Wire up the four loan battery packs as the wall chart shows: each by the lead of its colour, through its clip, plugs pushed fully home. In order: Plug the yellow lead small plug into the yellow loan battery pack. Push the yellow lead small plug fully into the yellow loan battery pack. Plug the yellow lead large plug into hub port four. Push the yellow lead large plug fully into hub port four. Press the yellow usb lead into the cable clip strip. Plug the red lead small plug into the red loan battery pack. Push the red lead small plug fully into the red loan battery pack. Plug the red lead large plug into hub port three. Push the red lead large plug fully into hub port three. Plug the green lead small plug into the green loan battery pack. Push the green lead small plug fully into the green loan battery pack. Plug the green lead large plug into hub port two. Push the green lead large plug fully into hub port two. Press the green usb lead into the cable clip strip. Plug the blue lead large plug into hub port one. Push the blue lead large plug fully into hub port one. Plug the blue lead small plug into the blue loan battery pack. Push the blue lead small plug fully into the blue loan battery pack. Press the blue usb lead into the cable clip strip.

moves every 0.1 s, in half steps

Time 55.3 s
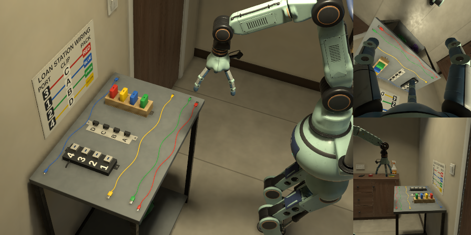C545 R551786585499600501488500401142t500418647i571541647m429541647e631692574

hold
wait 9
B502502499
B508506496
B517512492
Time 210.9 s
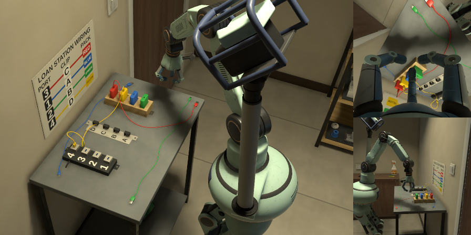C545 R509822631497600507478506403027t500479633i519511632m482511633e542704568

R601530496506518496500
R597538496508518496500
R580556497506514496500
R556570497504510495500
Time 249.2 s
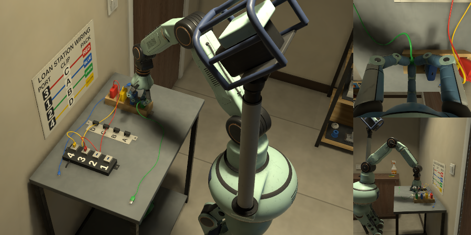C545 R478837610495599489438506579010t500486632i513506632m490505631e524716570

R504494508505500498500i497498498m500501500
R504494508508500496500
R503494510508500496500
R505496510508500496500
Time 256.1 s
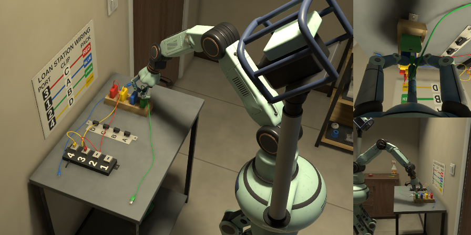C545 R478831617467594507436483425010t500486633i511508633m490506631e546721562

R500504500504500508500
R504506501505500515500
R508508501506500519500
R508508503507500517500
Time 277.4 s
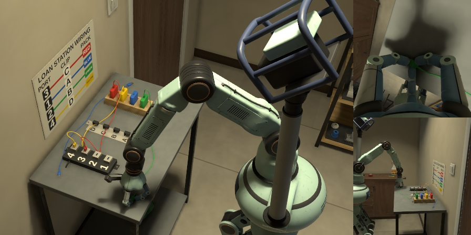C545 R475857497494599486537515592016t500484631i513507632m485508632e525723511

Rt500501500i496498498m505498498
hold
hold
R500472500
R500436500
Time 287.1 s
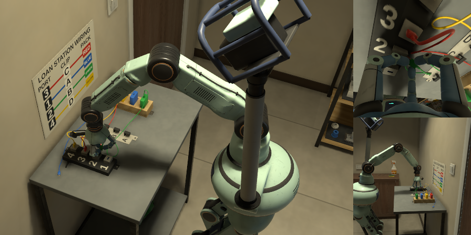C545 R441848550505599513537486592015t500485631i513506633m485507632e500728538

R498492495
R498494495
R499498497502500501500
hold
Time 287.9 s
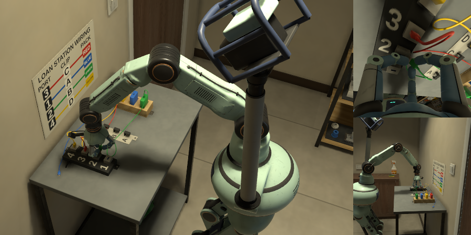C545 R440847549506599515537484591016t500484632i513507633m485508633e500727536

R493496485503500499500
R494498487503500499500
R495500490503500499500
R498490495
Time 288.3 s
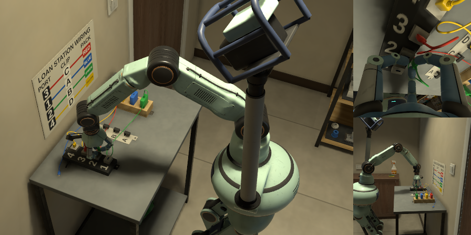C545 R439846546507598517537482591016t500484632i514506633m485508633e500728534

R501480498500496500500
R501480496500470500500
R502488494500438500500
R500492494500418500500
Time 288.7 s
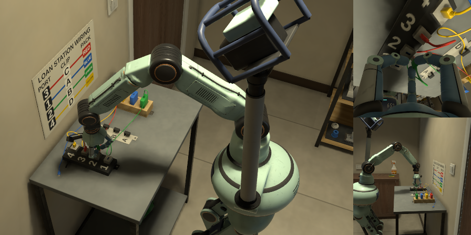C545 R439842545502598519514481597016t500484632i514506633m485508633e502724533

R503494492500406500500
R502496494500400500500
R501500496500402500500
R501500498500404500500
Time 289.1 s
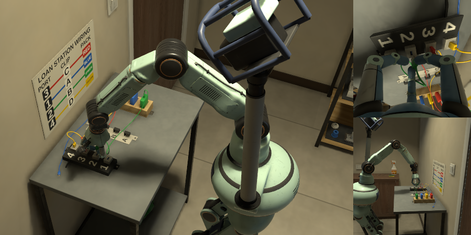C545 R439842544490598516447481582016t500484632i514506633m485508633e506719534

R500500500498410499500
R501500503498428499500t500501500i495499498m504499498
R503500503500446500500
R501500503500470500500
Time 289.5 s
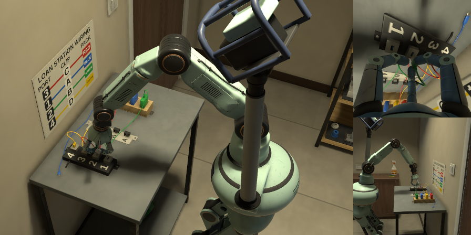C545 R439842544483598508411481542015t500485632i513506633m485507633e508717536

R500500500500488500500m505499498
R500500500
hold
hold
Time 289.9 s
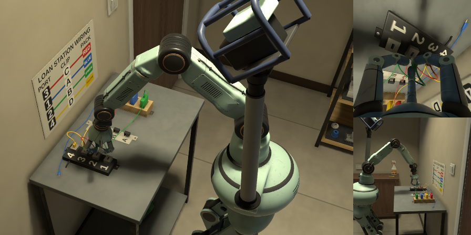C545 R439842544482598508409481537015t500485632i513506633m485507633e508717536

R499502497501502503500
R500504494503502503500
R501504492503502503500
R501504492503502503500
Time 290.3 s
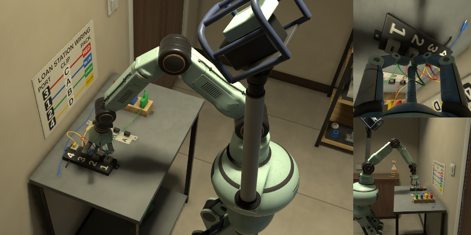C545 R439842543481598509410479538015t500485632i513506633m485507633e508717535

R499506496503502503500
hold
R500502500
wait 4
R502502501
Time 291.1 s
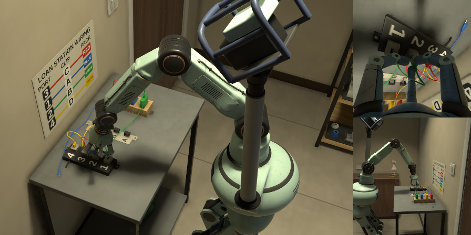C545 R439843542479597511411477538015t500485632i513506633m485507633e508717535

R502504501
hold
hold
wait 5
R500502500
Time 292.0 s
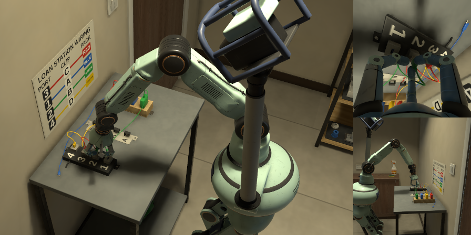C545 R439844542479597511411477538015t500485632i513506633m485507633e508717535

R500504500
R500504500
R500504500
R500506500
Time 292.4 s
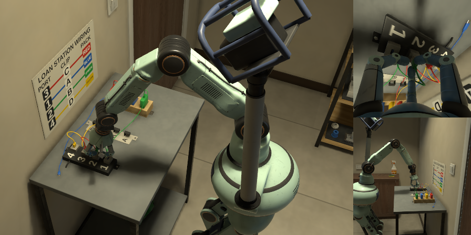C545 R439844542479597511411477538015t500485632i513506633m485507633e508718535

hold
R500504500
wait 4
Ri496500498m504499498
Rt500498501i499501499m502500499
Rt500496501i502503499m499502499
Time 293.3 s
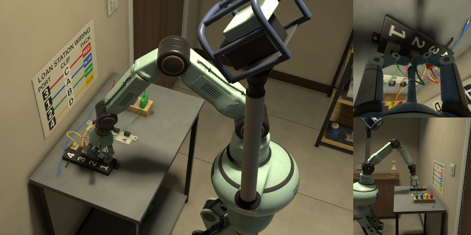C545 R439845542479597511411477538016t500484632i514506633m485507633e507718535

Rt500496501i503504500m498502500
Ri504504500m498502500
hold
Ri501501500
hold
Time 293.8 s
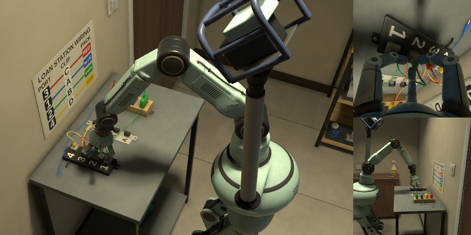C545 R439845542479597511411477538023t500481633i517510633m483509633e507718535

R499496504498500493500
R495488507492498482500
R491484507485498476500
R490484505484496473500
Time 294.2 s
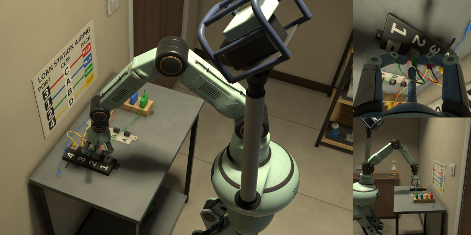C545 R438843543490599505408489539023t500481633i517510633m483510633e506720537

R492488504488496479500
hold
R500498500499500497500
hold
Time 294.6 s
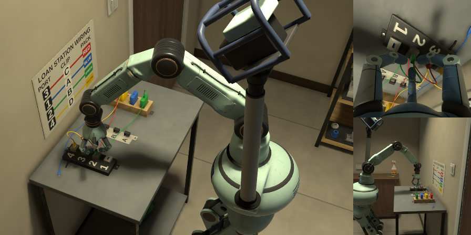C545 R438841544500600500407500537023t500481633i517510633m483510633e504723538

Rt500505500i496497500m504498500
hold
Rt500505500i496497500m504498500
Rt500504500i495498500m505498500
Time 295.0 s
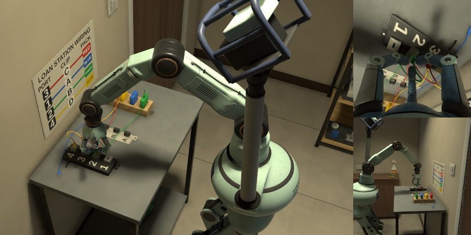C545 R438841544500600500407500538015t500486633i514507633m486508633e504723538

Rt500504500i495498500m504498500
Rt500504500i496498500m504497500
Rt500502499i497498498m503498498
Rt500506496i492495494m508495494
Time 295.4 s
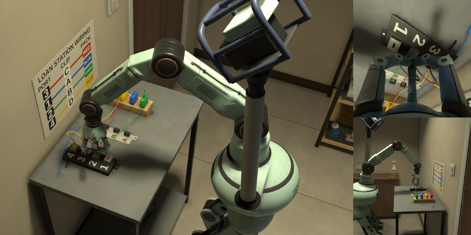C545 R438841544500600500407500538005t500490633i509505633m491505633e504723538

Rt500509494i488493491m512493491
R500502500t500506496i491495494m509495494
Rt500504498i494497496m506497496
Ri494497497m506498497
Rt500503498i495498497m505498497
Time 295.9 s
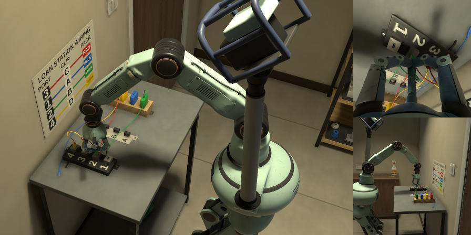C545 R438841543500600500407500538001t500492631i508504631m492504631e503723538

Rt500502499i496498498m504498498
R500502500m504499498
R500506500t500501500i497499499m503499499
R500510500
R500512500
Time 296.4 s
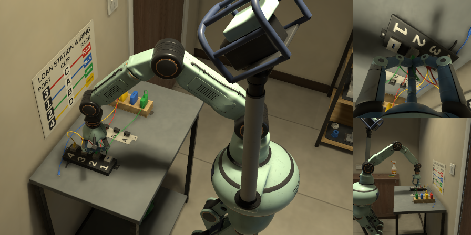C545 R438842544500600500407500538001t500492632i508504632m492504632e503724538

R500516500m502499499
R500518500t500501500i498499499
R500520500m502500500
R502524501t500502500i496499499m503499499
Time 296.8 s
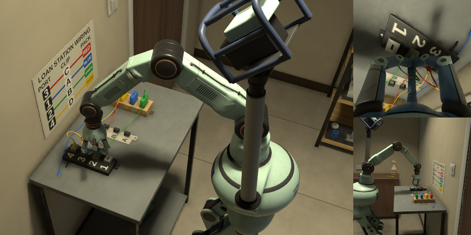C545 R437844543499600500407499538001t500492631i508504631m492504631e503725538

R502524501t500503498i494497497m506497497
Rt500505497i491496495m508496495
Ri491495495m509496495
Rt500507497i489495494m510495494
Rt500508496i488494493m511494493
R502512501
R502506501t500507496i489494493
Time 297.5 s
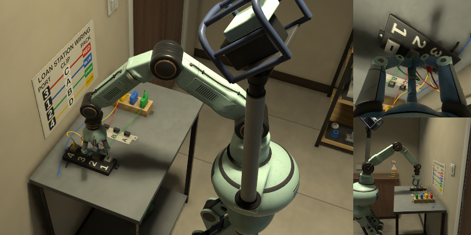C545 R438844543499600500407499538001t500492631i508504631m492504630e502725538

R502504501t500505497i491495494m509496494
R501504503t500496500i500501498m500501498
Rt500486501i511507501m489507501
Rt500482503i514509502m485509502
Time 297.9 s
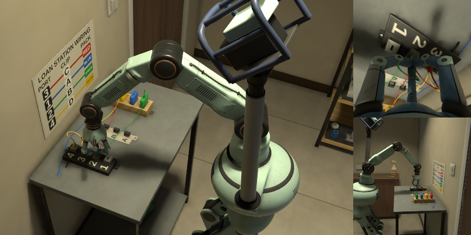C545 R438844544500600500407500538003t500491631i509504630m492504630e502725539

R500502500t500485503i515509503m485509503
Rt500493501i512507503m492505502
Ri504503501
Rt500500499i500501500
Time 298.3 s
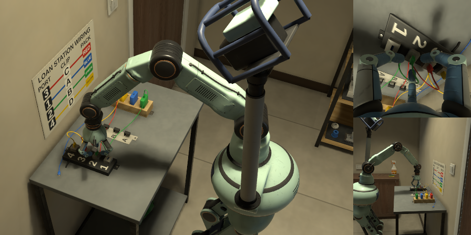C545 R438845544500600500407500538037t500474633i523514633m478513633e502725538

Ri498499500
hold
R510492495
R529476489
R545460488
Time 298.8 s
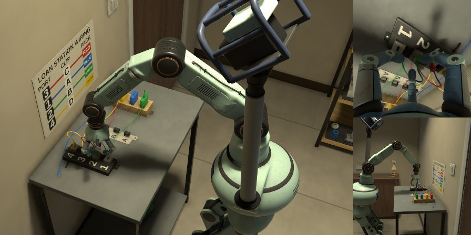C545 R442841542500600500407500538036t500474633i522513633m478513633e504722538

R555452494
R548462502
R530478506500502500500
R526490522498510499500
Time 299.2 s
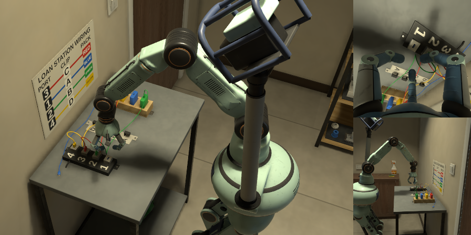C545 R451835543499600500408499539036t500474633i522513633m478513633e513713538

R541492551496524499500
R553498576496536501500
R557506590494544500500
R556516594494548500500
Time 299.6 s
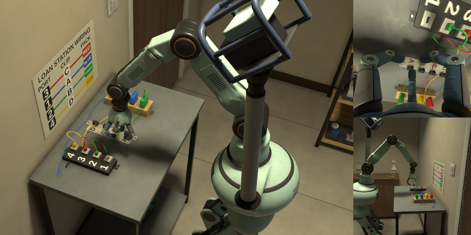C545 R461835557498600496420501560036t500474633i522513633m478513633e518709545

R552528591494546500500
R542532572496536499500
R524530545498520499500
R510526520
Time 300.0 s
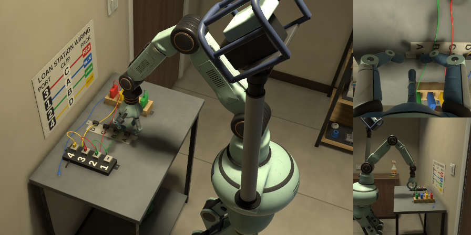C545 R470841572497600493438503578036t500474633i522513633m478513633e520710554

R504526508501502498500
R502524505
R502526505
R502520505
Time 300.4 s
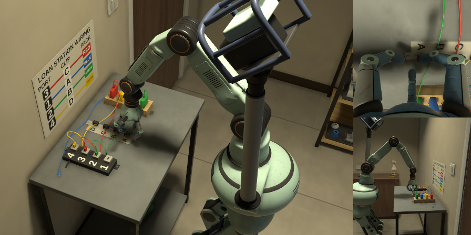C545 R470847574498600493439504579036t500474633i522513633m478513633e517714556

R501512503
hold
hold
hold
hold
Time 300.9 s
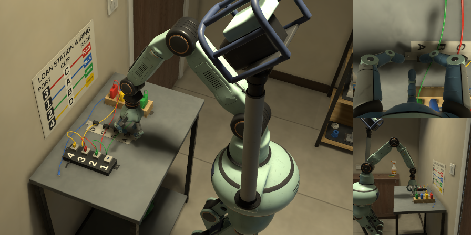C545 R470848574498600493439504579036t500474633i522513633m478513633e516715557

R490506503
R481512506
R478518509
R478522509
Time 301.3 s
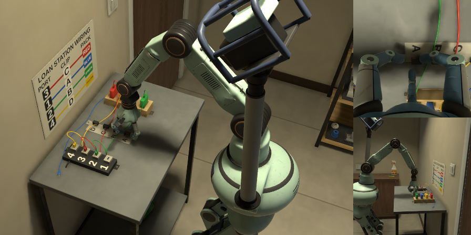C545 R467851576498600493439504579036t500474633i522513633m478513633e514717558

R483524505
R490524503
R495518502
R499512502
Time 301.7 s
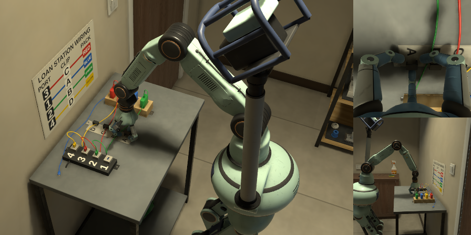C545 R464855576498600493439504579036t500474633i522513633m478513633e510722559

R500506500
hold
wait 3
R500502500
R500504500
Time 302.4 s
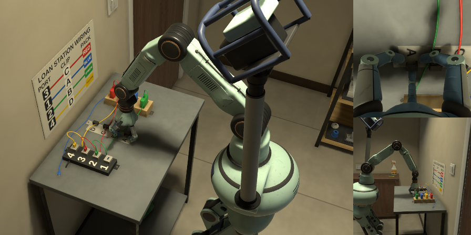C545 R464856576498600493439504579036t500474633i522513633m478513633e510722559

R500504500
R500504500
R500506500
R500506500
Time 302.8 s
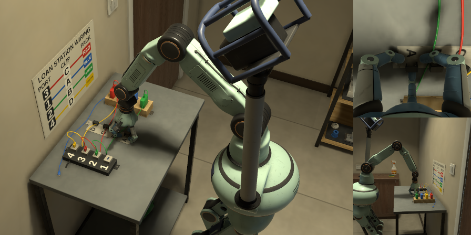C545 R464857576498600493439504579036t500474633i522513633m478513633e510723560

R500504500
R500504500
R500506500
R500500500
hold
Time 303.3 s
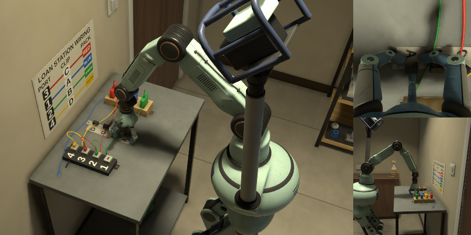C545 R464857576497600494439504579036t500474633i522513633m477513633e509723560

hold
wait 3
R493498502
R485498505
R478500509
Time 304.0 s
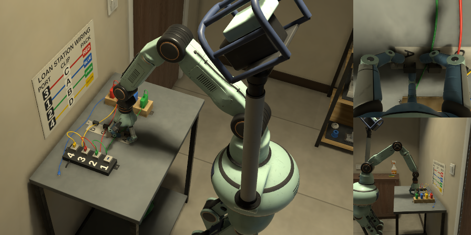C545 R463857577498600493439504579036t500474633i522513633m477513633e509724560

R473500511
R473500511
R475500510
R480500508
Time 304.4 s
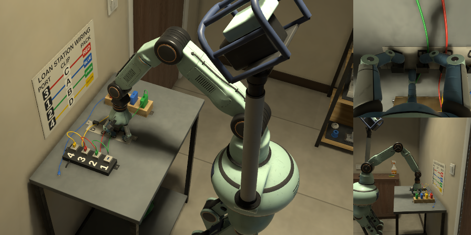C545 R457857579498600493439504579036t500474633i522513633m477513633e507727561

R483500507
hold
R497500501
hold
hold
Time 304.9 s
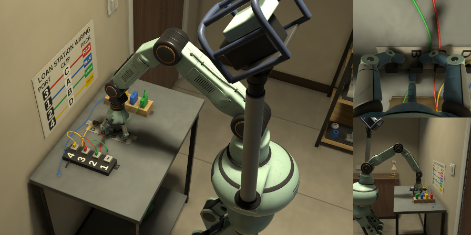C545 R455857580498600493439504579036t500474633i522513633m477513633e506728561

R508494496i501501500
R515486495
R515466495
R512448496
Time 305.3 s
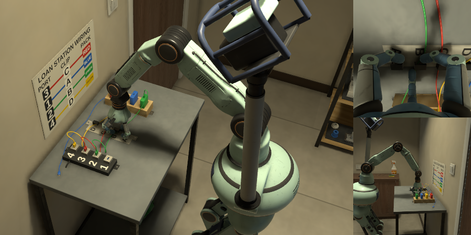C545 R457853579497600494439503579037t500474633i523513633m477513633e509724560

R510444495
R509444499500500500500i500499500
R506438513
R506432532
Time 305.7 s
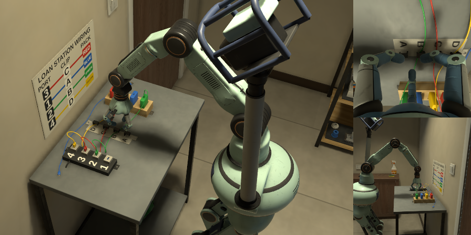C545 R459840580497600494439503579037t500474633i523513633m477513633e515716558

R506430549
R505428563500500500500
R505432570
R505438570
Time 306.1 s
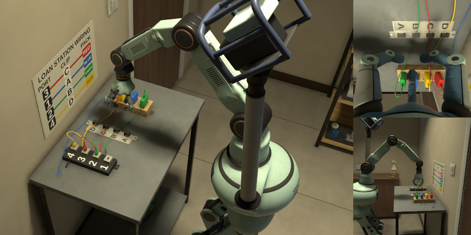C545 R461825592497600494439503579036t500474633i523513633m477513633e522711560

R504448561
R503462546
R502480524
hold
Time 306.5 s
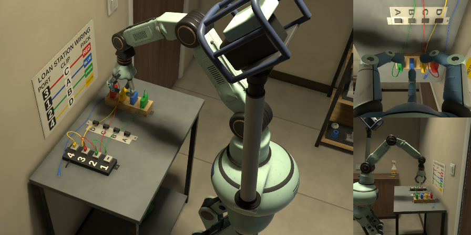C545 R462816602497600494439503579036t500474633i523513633m477513633e524711563

hold
hold
hold
hold
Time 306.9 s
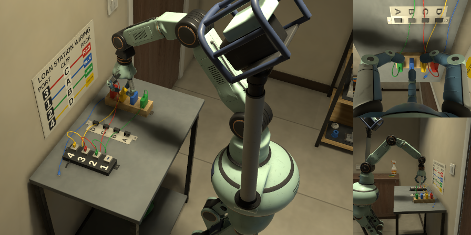C545 R461816602497600494439503579036t500474633i523513633m477513633e524711563

B500495500
B500486500
B499479500
B499475500
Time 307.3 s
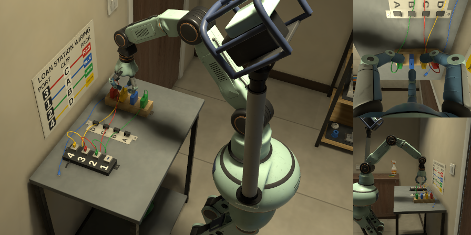C545 R464816608497600494439503579036t500474633i523513633m477513633e526711568

B500477500
B500483500
B500492500
hold
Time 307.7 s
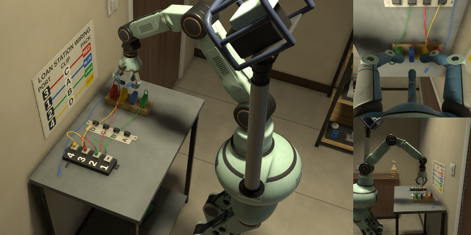C545 R466816615497600494439503579036t500474633i523513633m477513633e529711575

hold
hold
hold
hold
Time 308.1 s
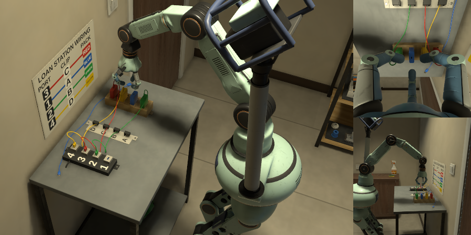C545 R466816614497600494439503579036t500474633i523513633m477513633e529711575

R498500525i499500500m501499500
R496500554t500503499i495498498m505497498
R493504585500496500500t500505500i496498500m504497500
R490506600502488501500t500503499i496498498m504498498
